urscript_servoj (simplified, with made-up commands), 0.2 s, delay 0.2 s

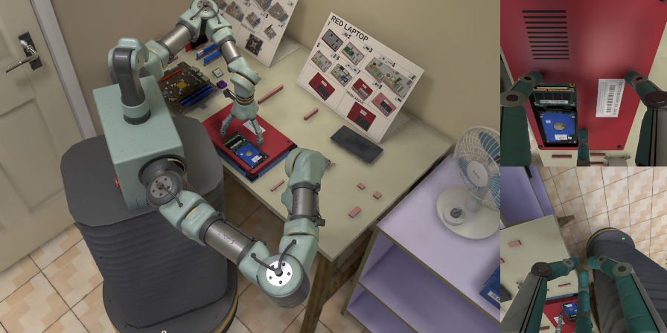R joints 114 69 -97 131 -114 118 45, 347 -316 989, 0 0 -100, -92 39 0, 14, tips 0 -15 146, 13 7 146, -13 7 147. L joints 94 40 -106 127 -123 92 112, 383 161 840, 0 0 -100, 61 79 0, 134, tips 0 75 146, 65 -38 147, -65 -38 147. Torso joints 304. Base. Camera -47 -925 2136, 24 57 -79, 93 -37 1
right: servoj([1.9814, 1.1966, -1.6896, 2.2795, -1.9864, 2.0602, 0.7937])
right: rq_move(231)
right: set_thumb([0.000, -0.015, 0.146])
right: set_index([0.013, 0.007, 0.146])
right: set_middle([-0.013, 0.007, 0.147])
left: servoj([1.6423, 0.7055, -1.8540, 2.2225, -2.1502, 1.6066, 1.9524])
left: rq_move(14)
left: set_thumb([0.000, 0.075, 0.146])
left: set_index([0.065, -0.038, 0.147])
left: set_middle([-0.065, -0.038, 0.147])
set_torso([0.304])
set_base([0.000, 0.000, 0.0000])

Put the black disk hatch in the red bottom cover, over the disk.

right: servoj([1.9839, 1.1997, -1.6880, 2.2847, -1.9853, 2.0619, 0.7954])
right: rq_move(230)
right: set_index([0.013, 0.008, 0.147])
left: servoj([1.6539, 0.7052, -1.8476, 2.2334, -2.1468, 1.6201, 1.9596])
left: rq_move(16)
left: set_thumb([0.000, 0.075, 0.147])
left: set_index([0.064, -0.038, 0.147])
left: set_middle([-0.066, -0.037, 0.146])
set_base([0.000, 0.000, 0.0005])
